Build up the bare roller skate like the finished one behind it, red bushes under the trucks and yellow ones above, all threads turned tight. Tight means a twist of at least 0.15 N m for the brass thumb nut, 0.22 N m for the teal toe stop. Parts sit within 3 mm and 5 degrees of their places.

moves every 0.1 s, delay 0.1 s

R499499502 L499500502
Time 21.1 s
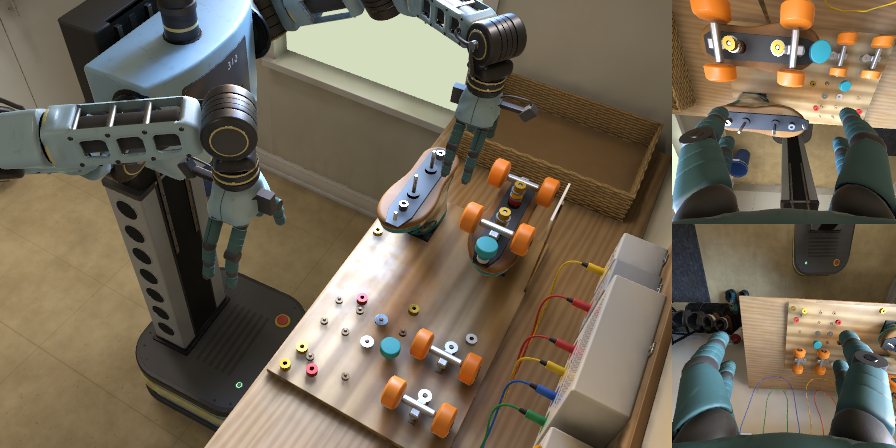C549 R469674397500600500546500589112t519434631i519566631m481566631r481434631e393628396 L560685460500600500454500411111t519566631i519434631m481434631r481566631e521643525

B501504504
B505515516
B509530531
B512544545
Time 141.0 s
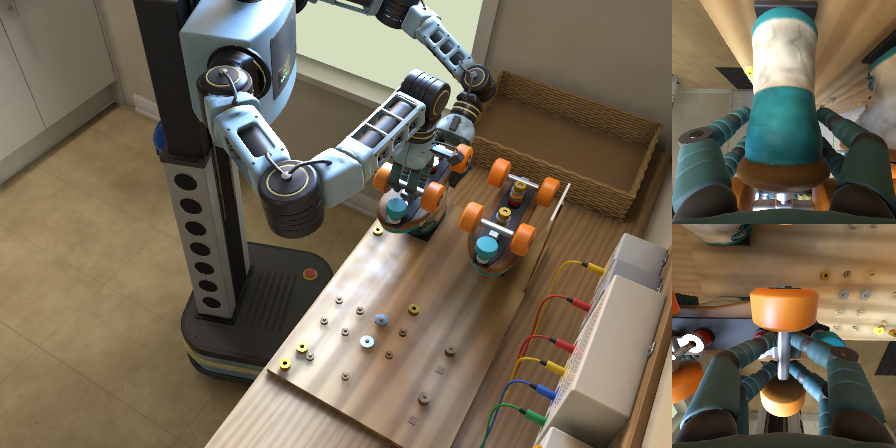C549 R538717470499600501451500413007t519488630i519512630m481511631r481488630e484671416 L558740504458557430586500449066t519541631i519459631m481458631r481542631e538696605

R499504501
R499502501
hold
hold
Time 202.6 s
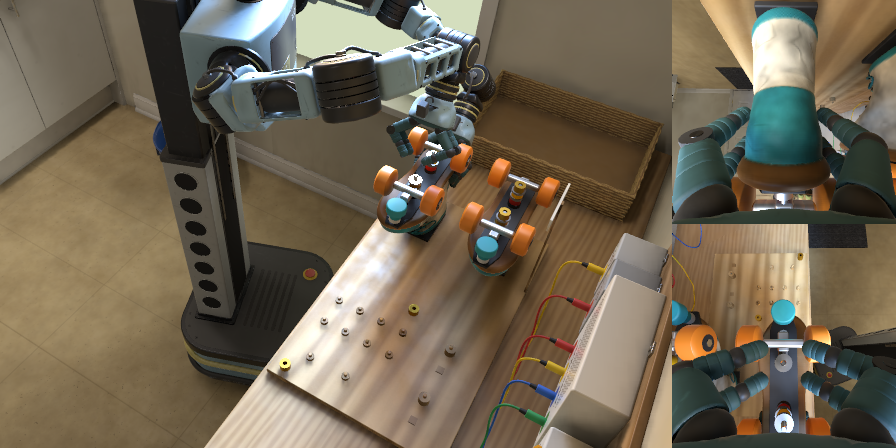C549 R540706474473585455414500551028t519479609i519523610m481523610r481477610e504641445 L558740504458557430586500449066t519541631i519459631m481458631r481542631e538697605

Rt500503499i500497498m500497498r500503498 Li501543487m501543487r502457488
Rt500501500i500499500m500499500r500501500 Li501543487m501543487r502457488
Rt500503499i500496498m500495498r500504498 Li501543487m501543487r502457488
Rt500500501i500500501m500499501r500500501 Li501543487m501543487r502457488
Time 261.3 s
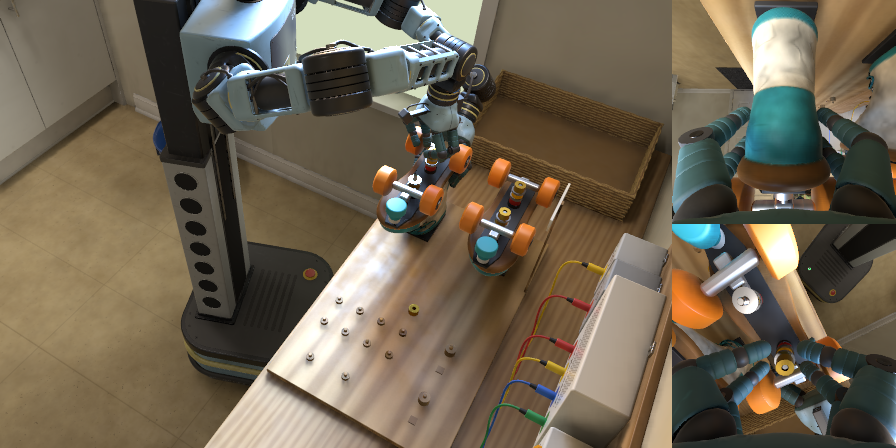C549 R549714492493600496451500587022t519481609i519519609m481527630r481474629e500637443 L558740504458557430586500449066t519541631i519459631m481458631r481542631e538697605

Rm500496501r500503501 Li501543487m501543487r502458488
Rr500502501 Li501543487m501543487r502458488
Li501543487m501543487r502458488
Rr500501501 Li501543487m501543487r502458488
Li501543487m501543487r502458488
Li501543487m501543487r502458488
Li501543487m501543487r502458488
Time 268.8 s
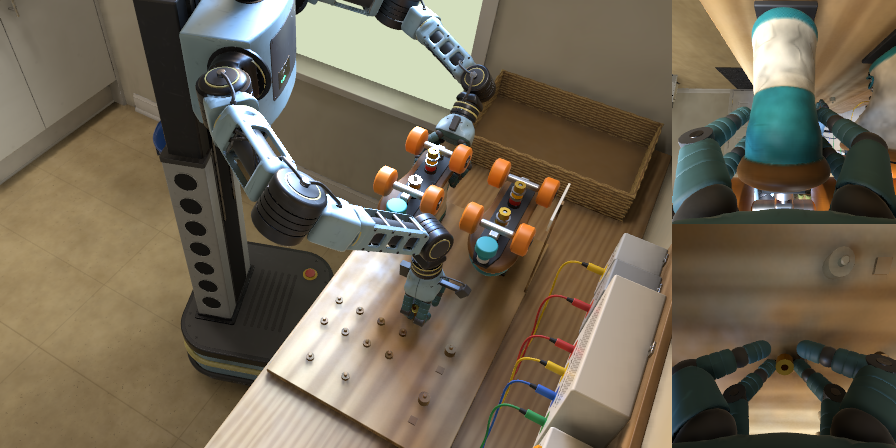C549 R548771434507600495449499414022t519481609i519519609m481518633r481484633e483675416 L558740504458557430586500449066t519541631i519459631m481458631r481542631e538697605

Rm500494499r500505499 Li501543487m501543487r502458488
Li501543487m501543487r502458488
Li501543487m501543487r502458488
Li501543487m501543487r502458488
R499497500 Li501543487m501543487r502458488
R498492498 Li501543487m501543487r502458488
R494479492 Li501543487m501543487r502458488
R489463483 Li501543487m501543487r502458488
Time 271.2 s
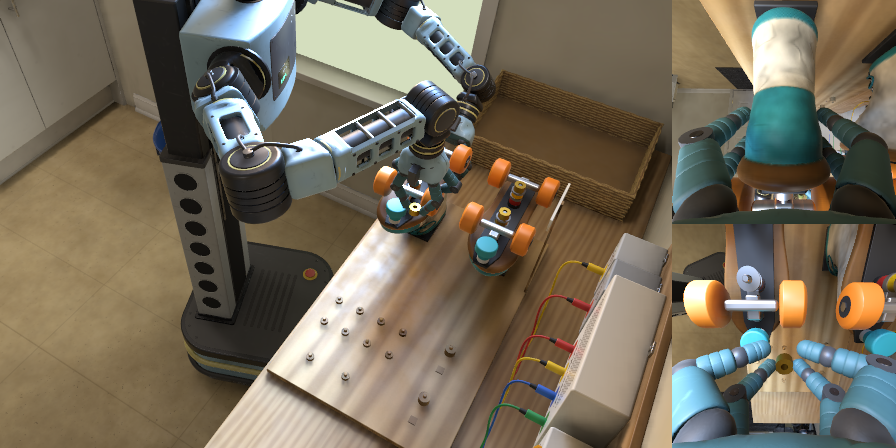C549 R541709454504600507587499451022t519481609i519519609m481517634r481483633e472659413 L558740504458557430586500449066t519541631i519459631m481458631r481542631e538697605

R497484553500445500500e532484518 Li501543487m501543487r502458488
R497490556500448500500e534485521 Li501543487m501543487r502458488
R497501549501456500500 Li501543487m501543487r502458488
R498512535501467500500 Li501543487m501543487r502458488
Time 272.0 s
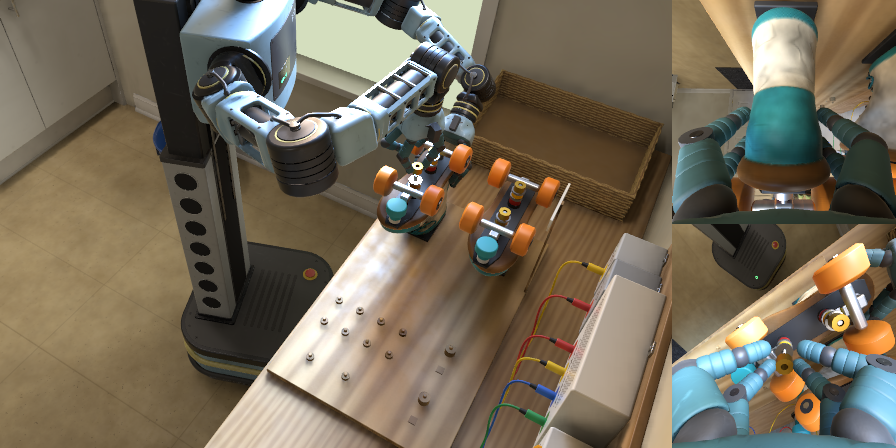C549 R540708480497600507590500543022t519481609i519519609m481517634r481483633e488654422 L558740504458557430586500449066t519541631i519459631m481458631r481542631e538697605

Li501543487m501543487r502458488
Li501543487m501543487r502458488
Li501543487m501543487r502458488
Li501543487m501543487r502458488
Li501543487m501543487r502458488
Li501543487m501543487r502458488
Li501543487m501543487r502458488
Li501543487m501543487r502458488
Li501543487m501543487r502458488
Li501543487m501543487r502458488
Li501543487m501543487r502458488
Li501543487m501543487r502458488
Li501543487m501543487r502458488
R499500500 Li501543487m501543487r502458488
R500500499 Li501543487m501543487r502458488
R499502499 Li501543487m501543487r502458488
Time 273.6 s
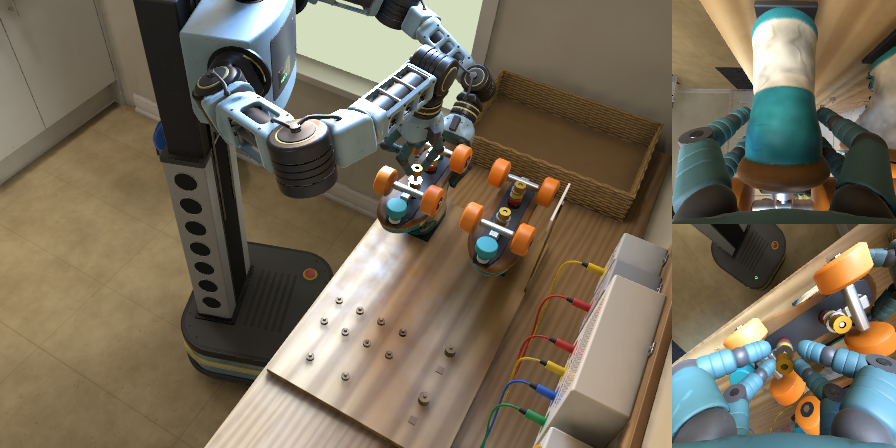C549 R540709480497600508590500543022t519481609i519519609m481517634r481483633e488655421 L558740504458557430586500449066t519541631i519459631m481458631r481542631e538697605

R499503499 Li501543487m501543487r502458488
R499504500 Li501543487m501543487r502458488
R499505500 Li501543487m501543487r502458488
R499504501 Li501543487m501543487r502458488
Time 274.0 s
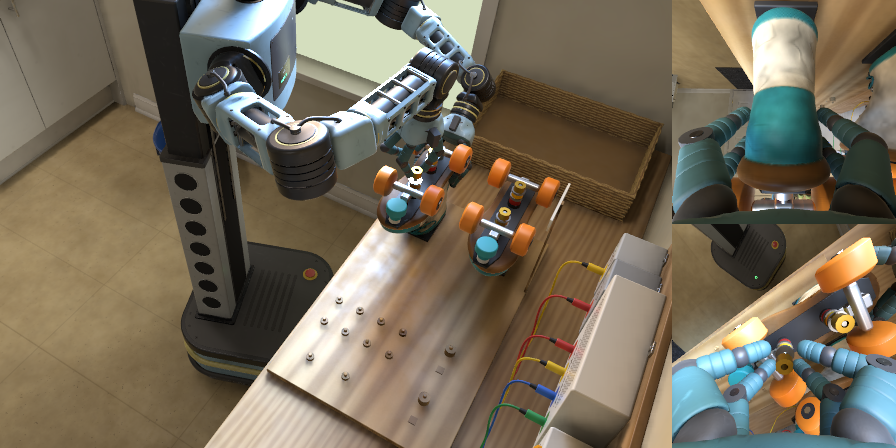C549 R540711480497600508590500543022t519481609i519519609m481517634r481483633e488655421 L558740504458557430586500449066t519541631i519459631m481458631r481542631e538697605

R499504501 Li501543487m501543487r502458488
Li501543487m501543487r502458488
Li501543487m501543487r502458488
Li501543487m501543487r502458488
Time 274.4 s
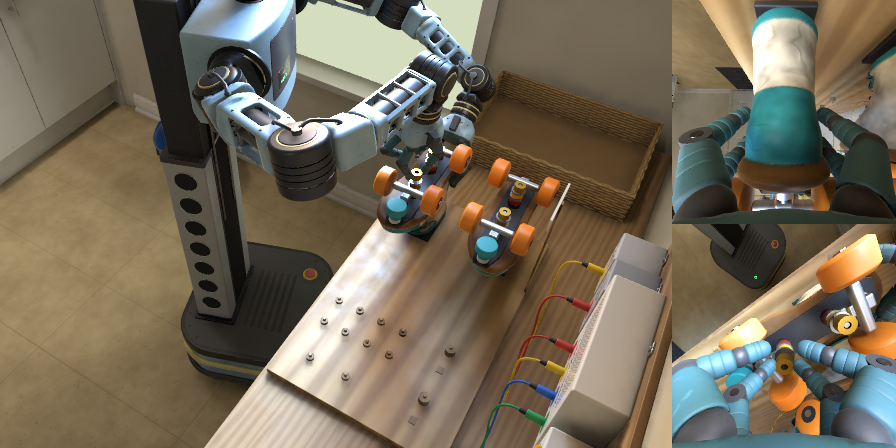C549 R540712480497600508590500543022t519481609i519519609m481517634r481483633e488656421 L558740504458557430586500449066t519541631i519459631m481458631r481542631e538697605

Li501543487m501543487r502458488
Li501543487m501543487r502458488
Li501543487m501543487r502458488
R499500500 Li501543487m501543487r502458488
R499502500 Li501543487m501543487r502458488
R501502501500513500500 Li501543487m501543487r502458488
R504502502500536500500e501496502 Li501543487m501543487r502458488
R507500502500557500500e500493502 Li501543487m501543487r502458488
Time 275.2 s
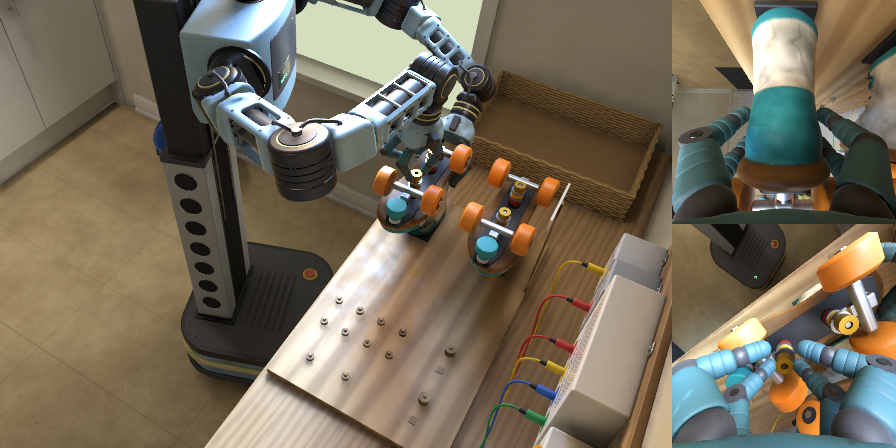C549 R540712480497600508590500543022t519481609i519519609m481517634r481484633e488656421 L558740504458557430586500449066t519541631i519459631m481458631r481542631e538697605

R508500501500569500500e500491503 Li501543487m501543487r502458488
R509500500500573500500 Li501543487m501543487r502458488
R509500497500574500500 Li501543487m501543487r502458488
R508500495500574499500 Li501543487m501543487r502458488
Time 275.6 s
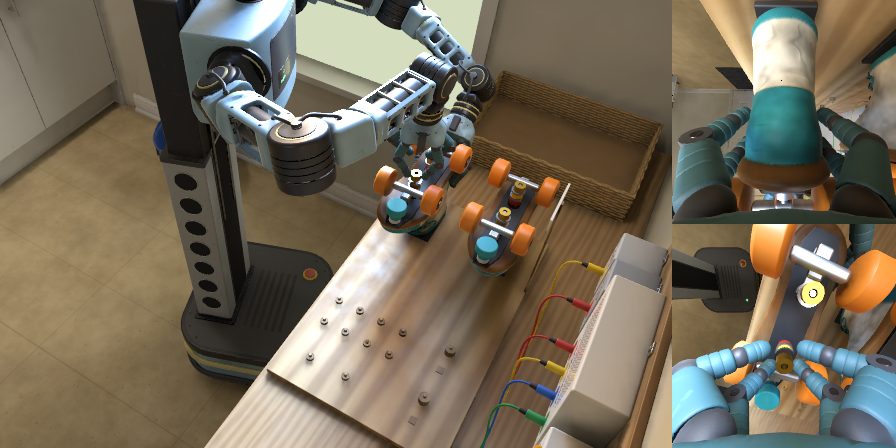C549 R543713480502600508596500471022t519481609i519519609m481517634r481484633e488654422 L558740504458557430586500449066t519541631i519459631m481458631r481542631e538697605

R506500493500574499500e500492503 Li501543487m501543487r502458488
R504500492500574499500e500490504 Li501543487m501543487r502458488
R503499491500574500500e500489504 Li501543487m501543487r502458488
R500499491500574500500e501492504 Li501543487m501543487r502458488
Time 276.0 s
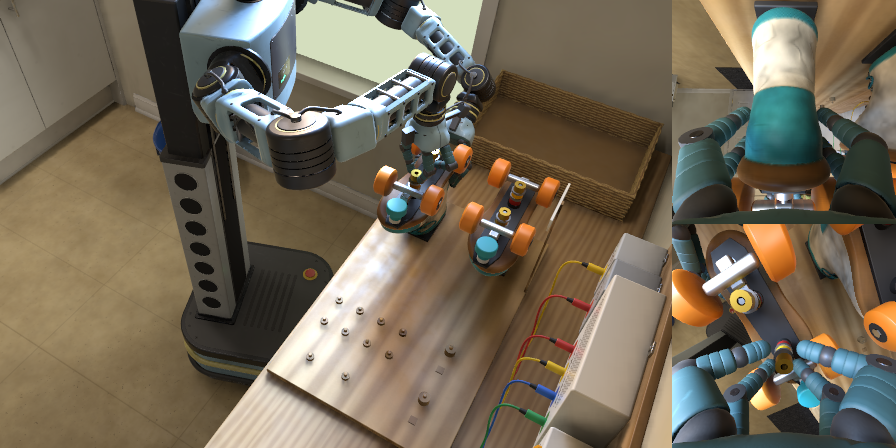C549 R546713478508600503540500408022t519481609i519519609m481517633r481484633e487651422 L558740504458557430586500449066t519541631i519459631m481458631r481542631e538697605

R498500490500574500500e500491504 Li501543487m501543487r502458488
R496500491499574500500e501492504 Li501543487m501543487r502458488
R494500492499574500500e501491505 Li501543487m501543487r502458488
R492500493499574500500e501491505 Li501543487m501543487r502458488
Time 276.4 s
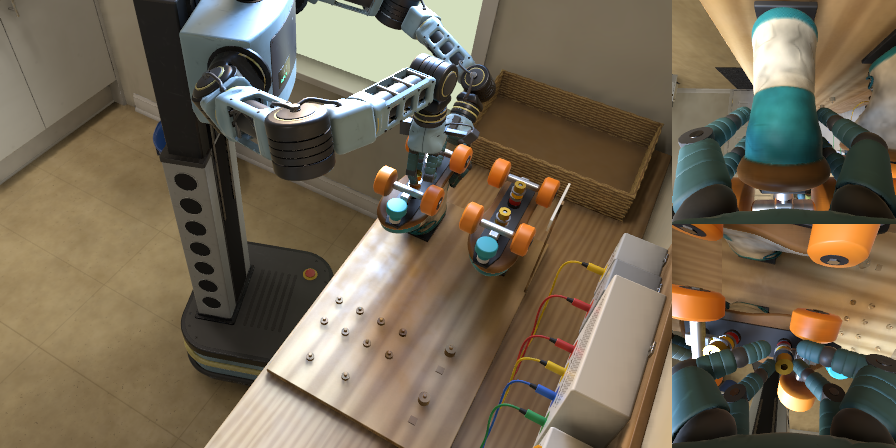C549 R546713474507600497456500410022t519481609i519519609m481517634r481484633e487648423 L558740504458557430586500449066t519541631i519459631m481458631r481542631e538697605

R491500495500574500500e500491505 Li501543487m501543487r502458488
R490500496500574500500 Li501543487m501543487r502458488
R489500498500574500500 Li501543487m501543487r502458488
R489499501499574500500 Li501543487m501543487r502458488
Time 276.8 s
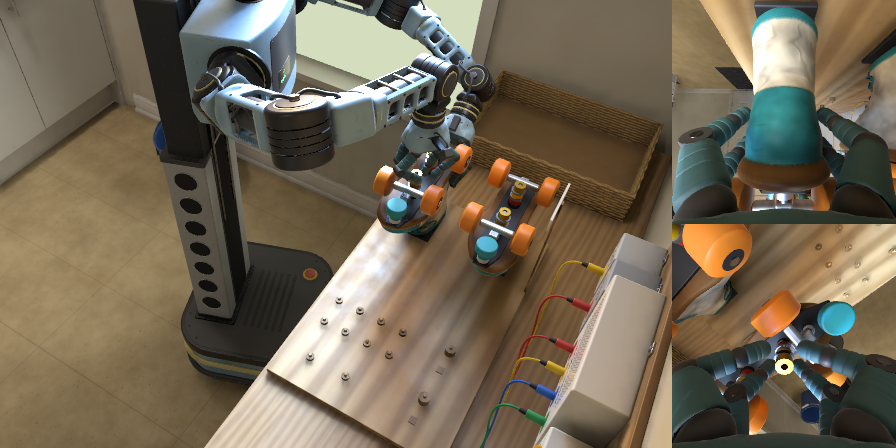C549 R543713472502600493406500465022t519481609i519519609m481517634r481484633e487645425 L558740504458557430586500449066t519541631i519459631m481458631r481542631e538697605

R489500503499574500500e501491505 Li501543487m501543487r502457488
R490500505499573500500e501490506 Li501543487m501543487r502458488
R491500507500573500500e500490506 Li501543487m501543487r502458488
R493500508500574500500e500491505 Li501543487m501543487r502458488
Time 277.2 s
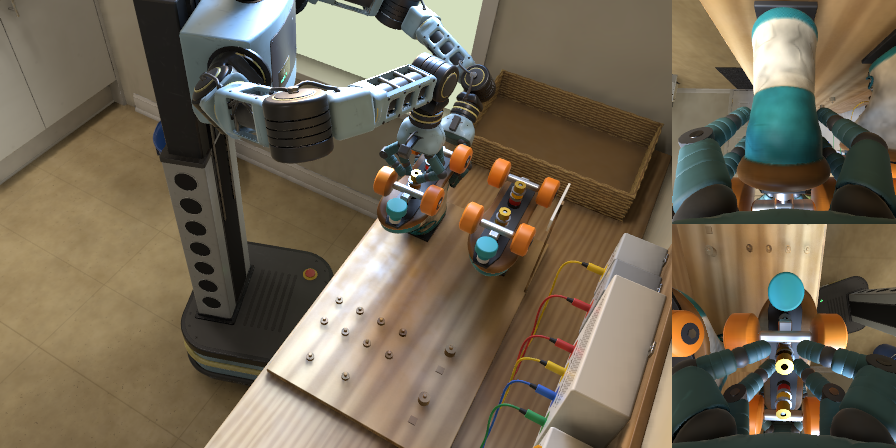C549 R540713472496600493412500548022t519481609i519519609m481517634r481484633e486642426 L558740504458557430586500449066t519541631i519459631m481458631r481542631e538697605

R494500510500574500500e501499501 Li501543487m501543487r502458488
R496499510500574500500 Li501543487m501543487r502458488
R498500511501574500500 Li501543487m501543487r502457488
R500500509501561500500 Li501543487m501543487r502458488
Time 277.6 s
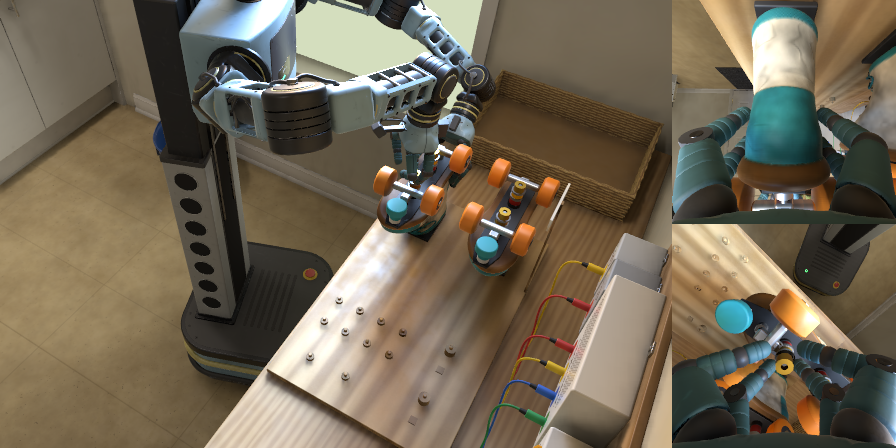C549 R538713476492600499490500600022t519481609i519519609m481517634r481484633e486641427 L558740504458557430586500449066t519541631i519459631m481458631r481542631e538697605

R500500506501538500500 Li501543487m501543487r502458488
Li501543487m501543487r502458488
Li501543487m501543487r502458488
R499500500500501500500 Li501543487m501543487r502458488
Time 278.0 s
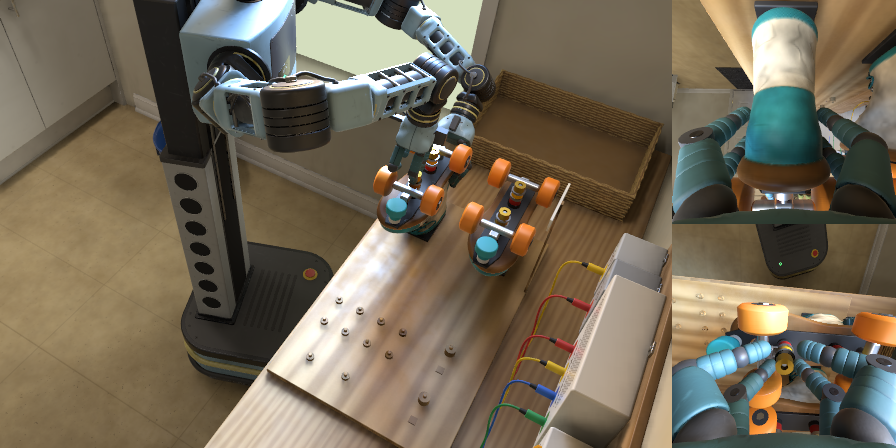C549 R538713478493600504543499590022t519481609i519519609m481517634r481484633e486640427 L558740504458557430586500449066t519541631i519459631m481458631r481542631e538697605

Li501543487m501543487r502458488
Li501543487m501543487r502458488
Rm500505500r500495500 Li501543487m501543487r502458488
Li501543487m501543487r502458488
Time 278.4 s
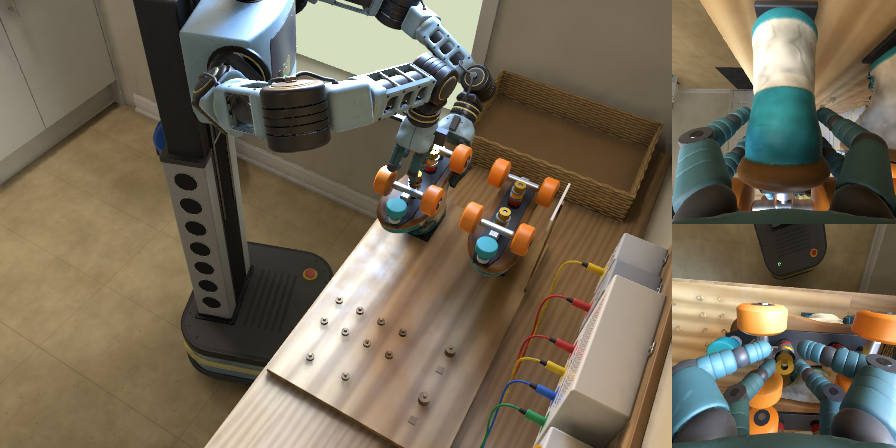C549 R538713478493600504544499590022t519481609i519519609m481517634r481484633e485640427 L558740504458557430586500449066t519541631i519459631m481458631r481542631e538697605

Li501543487m501543487r502458488
Rm500504499r500496499 Li501543487m501543487r502458488
R499499501r500497499 Li501543487m501543487r502458488
Li501543487m501543487r502458488
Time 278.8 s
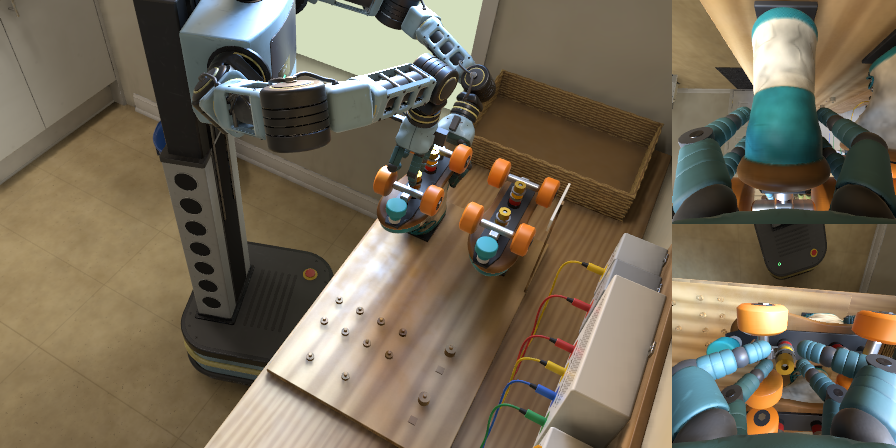C549 R538713478493600504544499590022t519481609i519519609m481522633r481479633e485640427 L558740504458557430586500449066t519541631i519459631m481458631r481542631e538697605

Rm500500499r500499499 Li501543487m501543487r502458488
Rm500500499r500500499 Li501543487m501543487r502458488
Rm500499499r500500499 Li501543487m501543487r502458488
Li501543487m501543487r502458488
Rm500500499 Li501543487m501543487r502458488
Li501543487m501543487r502458488
Li501543487m501543487r502458488
Li501543487m501543487r502458488
Li501543487m501543487r502458488
R498500499500487500500 Li501543487m501543487r502458488
R498500495500463500500 Li501543487m501543487r502458488
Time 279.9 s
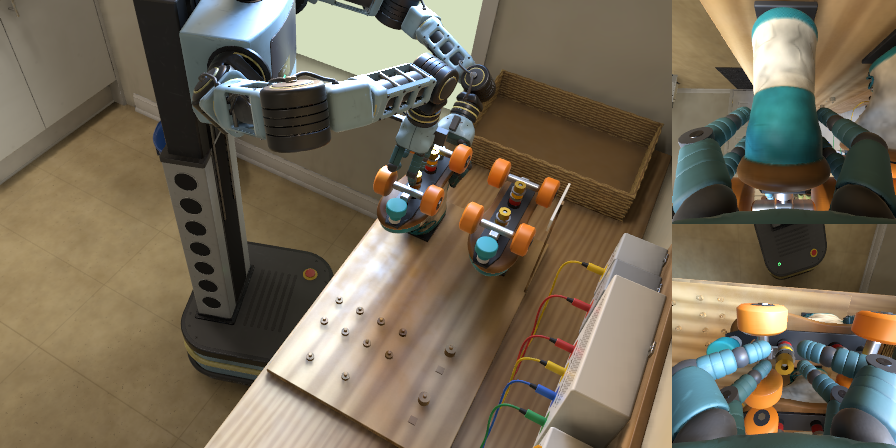C549 R538713478493600504544499590022t519481609i519519609m481523631r481477631e486640427 L558740504458557430586500449066t519541631i519459631m481458631r481542631e538697605

R498499492500441500500 Li501543487m501543487r502458488
R499499490500429500500e504509498 Li501543487m501543487r502458488
R501499491499426500500e504507499 Li501543487m501543487r502458488
R503500491499425500500e504507499 Li501543487m501543487r502458488
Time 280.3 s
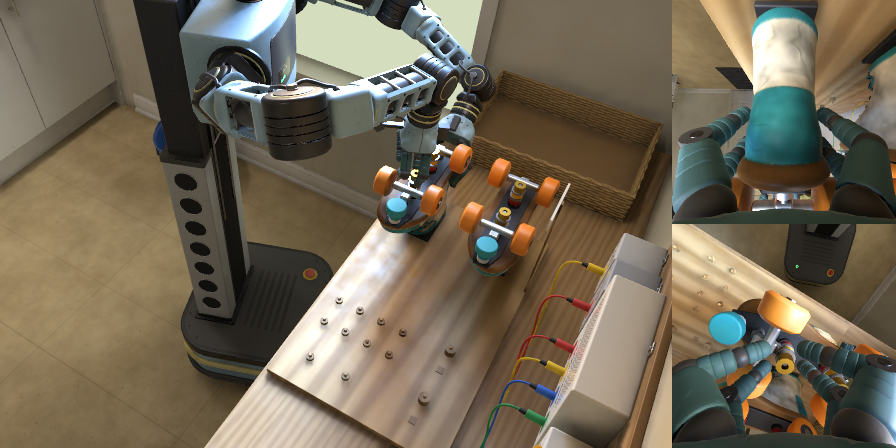C549 R538713476492600500491499600022t519481609i519519609m481523631r481477631e486642426 L558740504458557430586500449066t519541631i519459631m481458631r481542631e538697605

R506500493499425500500e504508498 Li501543487m501543487r502458488
R507500493500424500500e503508497 Li501543487m501543487r502458488
R508500496500424500500e503509497 Li501543487m501543487r502458488
R509500498500424500500e502508497 Li501543487m501543487r502458488
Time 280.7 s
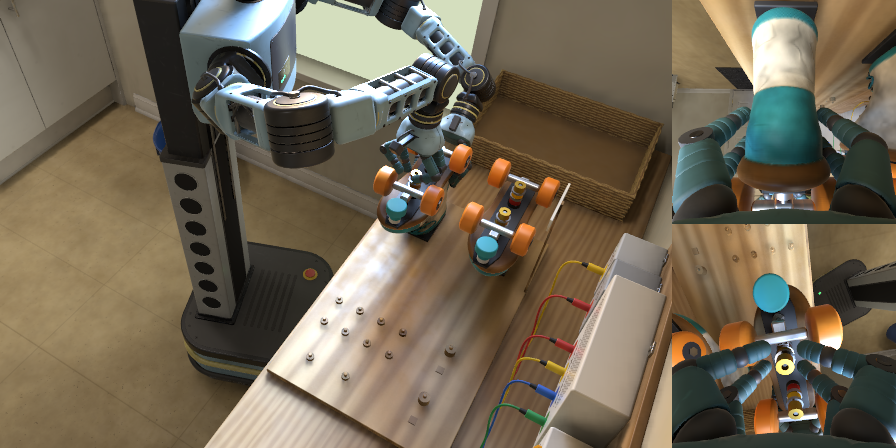C549 R540713473495600493418500557022t519481609i519519609m481523631r481477631e487645425 L558740504458557430586500449066t519541631i519459631m481458631r481542631e538697605

R509500500500425499500e502508498 Li501543487m501543487r502458488
R510499502500425499500e502507498 Li501543487m501543487r502458488
R509499504500425499500e502507498 Li501543487m501543487r502458488
R508499507500425500500e502507498 Li501543487m501543487r502458488
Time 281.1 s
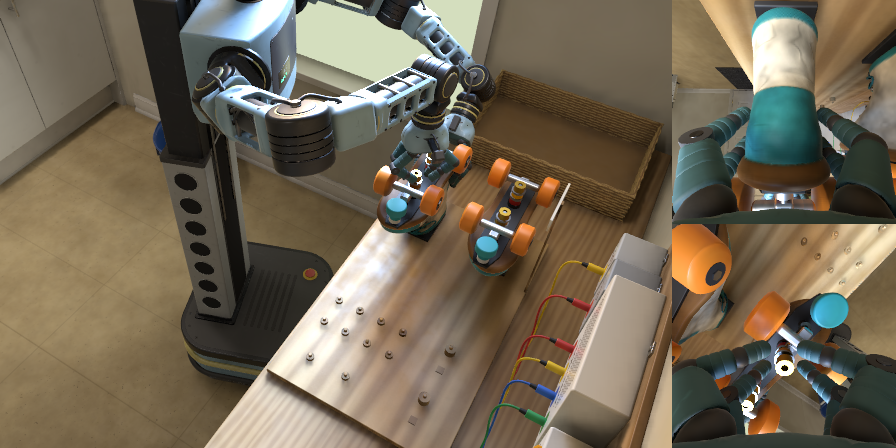C549 R543713472502600492404500472022t519481609i519519609m481523631r481477631e487648424 L558740504458557430586500449066t519541631i519459631m481458631r481542631e538697605

R506500509500425500500e502508498 Li501543487m501543487r502458488
R504499510500424499500e502509498 Li501543487m501543487r502458488
R502500511500424499500e501509497 Li501543487m501543487r502458488
R500499511500424499500e501509497 Li501543487m501543487r502458488
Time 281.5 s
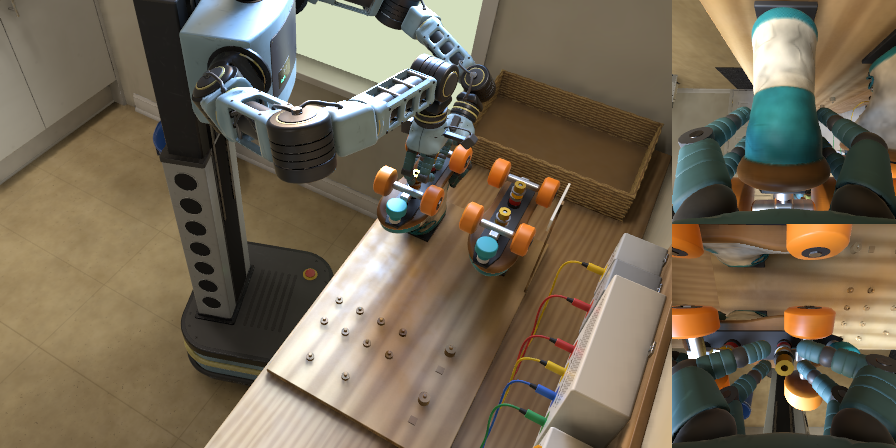C549 R546713474507600496460500408022t519481609i519519609m481523631r481477631e488650423 L558740504458557430586500449066t519541631i519459631m481458631r481542631e538697605

R497500511500425500500e502509498 Li501543487m501543487r502458488
R495499511500425500500e502509498 Li501543487m501543487r502458488
R493500510500425500500e502509498 Li501543487m501543487r502458488
R491499508500424500500e502507499 Li501543487m501543487r502458488
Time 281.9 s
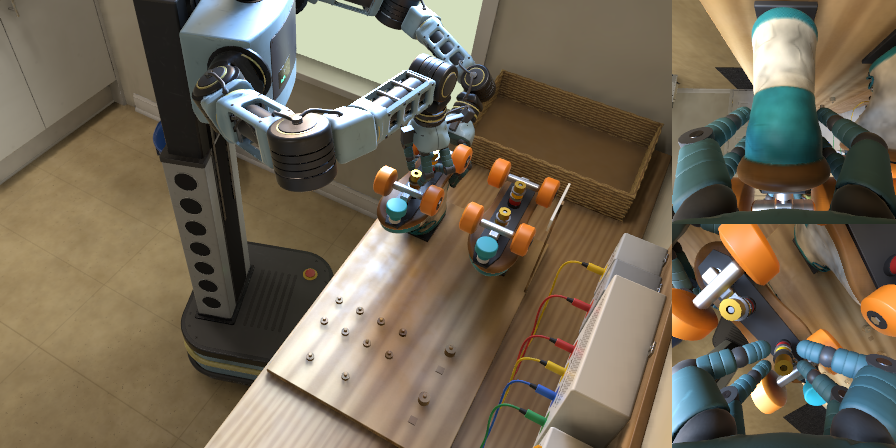C549 R546713478508600502536500407022t519481609i519519609m481523631r481477631e488653422 L558740504458557430586500449066t519541631i519459631m481458631r481542631e538697605

R489500506500424500500 Li501543487m501543487r502458488
R488499504500424500500 Li501543487m501543487r502458488
R488500502500425500500 Li501543487m501543487r502458488
R488500499500425501500e503507500 Li501543487m501543487r502458488
